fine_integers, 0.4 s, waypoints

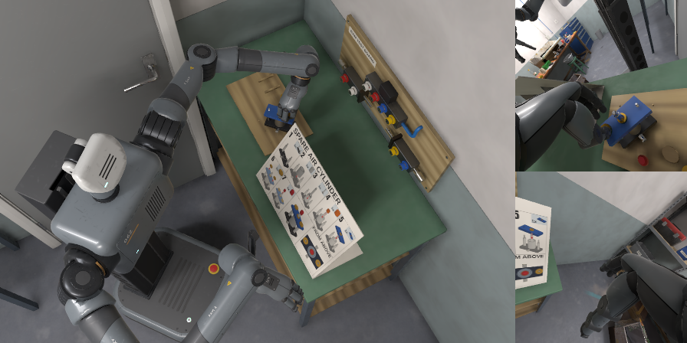R 505 2 295, 0 0 -100, 100 0 0, 96, tips 17 -13 122, 29 106 124, 6 107 125, -18 107 121. L 275 613 129, 1 1 -100, 6 100 1, 27, tips 16 -25 122, 26 -71 126, 6 -66 124, -13 -39 65. Camera 621 -265 1745, -20 35 -91, 91 41 -4
50524,233,29537,-22213,-22214,11,9600,1684,-1268,12194,2906,10595,12350,560,10698,12462,-1797,10677,12109,27543,61345,12879,936,31338,121,2650,1568,-2541,12218,2564,-7054,12582,560,-6628,12439,-1307,-3938,6481

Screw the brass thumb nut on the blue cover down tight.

50514,228,29535,-22220,-22209,3,9600,1682,-1267,12194,2905,10594,12350,560,10697,12462,-1797,10676,12109,28209,61706,13126,-5681,30821,112,3553,1625,-2062,12323,2580,-7278,12525,560,-7282,12490,-1317,-3992,6719
